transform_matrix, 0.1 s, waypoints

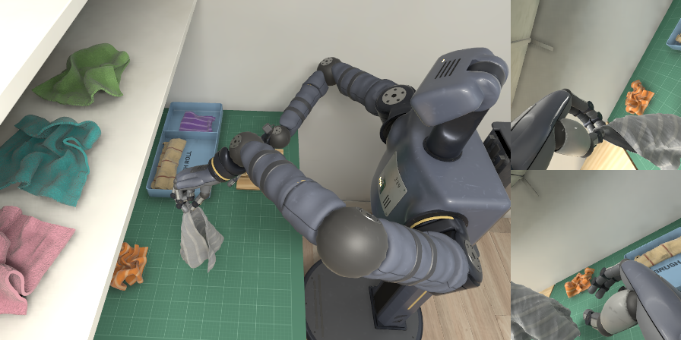R 552 -117 964, 32 88 -34, 94 -34 0, 23, tips 15 28 124, 23 66 125, 6 66 125, -10 40 66, -21 39 60. L 601 87 1126, 19 37 -91, -96 26 -10, 0, tips 16 -44 122, 24 -55 124, 6 -53 124, -10 -43 56, -22 -42 51. Base. Camera 427 546 1840, 3 -63 -78, -100 -5 0
right matrix: 0.114 0.941 0.319 0.552 0.319 -0.339 0.885 -0.117 0.941 0.001 -0.339 0.964; gripper: 0.023; thumb: 0.015 0.028 0.124; index: 0.023 0.066 0.125; middle: 0.006 0.066 0.125; ring: -0.010 0.040 0.066; little: -0.021 0.039 0.060
left matrix: -0.195 -0.961 0.195 0.601 -0.893 0.257 0.369 0.087 -0.405 -0.102 -0.909 1.126; gripper: 0.000; thumb: 0.016 -0.044 0.122; index: 0.024 -0.055 0.124; middle: 0.006 -0.053 0.124; ring: -0.010 -0.043 0.056; little: -0.022 -0.042 0.051
base: 0.000 0.000 0.000

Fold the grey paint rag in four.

right matrix: 0.115 0.940 0.322 0.552 0.328 -0.342 0.881 -0.117 0.938 0.004 -0.347 0.964; ring: -0.010 0.040 0.065
left matrix: -0.192 -0.962 0.195 0.602 -0.896 0.253 0.364 0.087 -0.400 -0.105 -0.911 1.125; thumb: 0.016 -0.049 0.120; index: 0.023 -0.052 0.123; middle: 0.006 -0.052 0.122; ring: -0.010 -0.042 0.056; little: -0.022 -0.041 0.051
